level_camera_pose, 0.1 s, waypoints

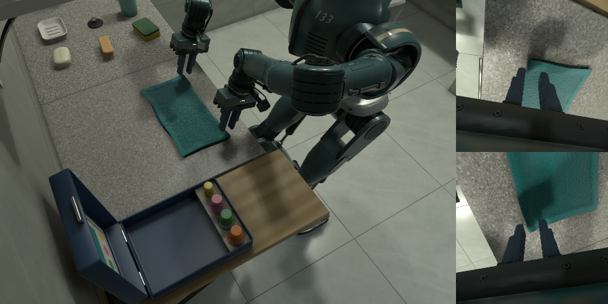R -143 792 898, -26 95 -17, -81 -31 -49, 22. L -6 794 668, -27 95 -17, -81 -32 -49, 22. Base. Camera 837, 0 81 59, 100 0 0
R464698475474595483419469451022 L498699417473595483419468451022 B500500500

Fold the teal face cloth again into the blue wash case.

R466693477474595484419470450022 L498694419474595484419469450022 B501500500
